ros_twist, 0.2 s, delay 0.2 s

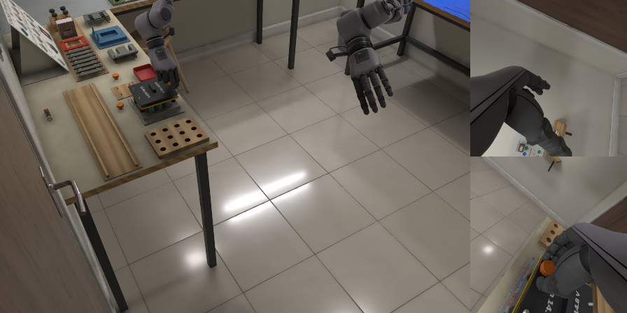R 255 -367 900, 0 -2 -100, 64 77 -1, 28, tips 15 26 124, 22 68 125, 5 68 125, -11 40 66, -27 38 59. L 480 332 1119, 34 53 -78, -92 2 -39, 96, tips 15 12 123, 26 -105 124, 5 -106 125, -16 -106 122, -40 -102 103. Base. Camera 1427 305 1778, -68 -25 -69, -32 95 -2

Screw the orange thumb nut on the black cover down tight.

right_twist: {linear: {x: 0.002, y: -0.002, z: 0.000}, angular: {x: 0.02, y: -0.01, z: 2.01}}
right_gripper: {position: 0.027}
right_thumb: {thumb_x: 0.000, thumb_y: 0.000, thumb_z: 0.000}
right_index: {index_x: 0.000, index_y: 0.000, index_z: 0.000}
right_middle: {middle_x: 0.000, middle_y: 0.000, middle_z: 0.000}
right_ring: {ring_x: 0.000, ring_y: 0.000, ring_z: 0.000}
right_little: {little_x: 0.000, little_y: 0.000, little_z: 0.000}
left_twist: {linear: {x: 0.000, y: 0.000, z: 0.000}, angular: {x: 0.00, y: 0.00, z: 0.00}}
left_gripper: {position: 0.096}
left_thumb: {thumb_x: 0.000, thumb_y: 0.000, thumb_z: 0.000}
left_index: {index_x: 0.000, index_y: 0.000, index_z: 0.000}
left_middle: {middle_x: 0.000, middle_y: 0.000, middle_z: 0.000}
left_ring: {ring_x: 0.000, ring_y: 0.000, ring_z: 0.000}
left_little: {little_x: 0.000, little_y: 0.000, little_z: 0.000}
cmd_vel: {linear: {x: 0.000, y: 0.000}, angular: {z: 0.00}}
